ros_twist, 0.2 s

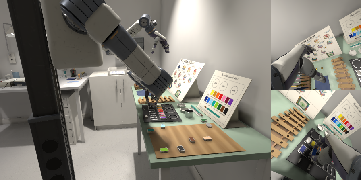R 439 111 44, -1 -1 -100, 97 -25 0, 14, tips 15 27 124, 15 67 125, 7 45 63, -10 42 56, -22 42 51. L 569 258 348, 0 0 -100, -100 0 0, 96, tips 15 12 123, 21 -106 124, 4 -106 125, -13 -107 122, -28 -104 102. Base. Camera 36 -726 398, 32 91 -28, 94 -34 -3

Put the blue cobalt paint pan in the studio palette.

right_twist: {linear: {x: -0.012, y: 0.055, z: -0.044}, angular: {x: 0.01, y: 0.01, z: -0.33}}
right_gripper: {position: 0.000}
right_thumb: {thumb_x: 0.000, thumb_y: 0.000, thumb_z: 0.000}
right_index: {index_x: 0.000, index_y: 0.000, index_z: 0.000}
right_middle: {middle_x: 0.000, middle_y: 0.000, middle_z: 0.000}
right_ring: {ring_x: 0.000, ring_y: 0.000, ring_z: 0.000}
right_little: {little_x: 0.000, little_y: 0.000, little_z: 0.000}
left_twist: {linear: {x: 0.000, y: 0.000, z: 0.000}, angular: {x: 0.00, y: 0.00, z: 0.00}}
left_gripper: {position: 0.096}
left_thumb: {thumb_x: 0.000, thumb_y: 0.000, thumb_z: 0.000}
left_index: {index_x: 0.000, index_y: 0.000, index_z: 0.000}
left_middle: {middle_x: 0.000, middle_y: 0.000, middle_z: 0.000}
left_ring: {ring_x: 0.000, ring_y: 0.000, ring_z: 0.000}
left_little: {little_x: 0.000, little_y: 0.000, little_z: 0.000}
cmd_vel: {linear: {x: 0.000, y: 0.000}, angular: {z: 0.00}}
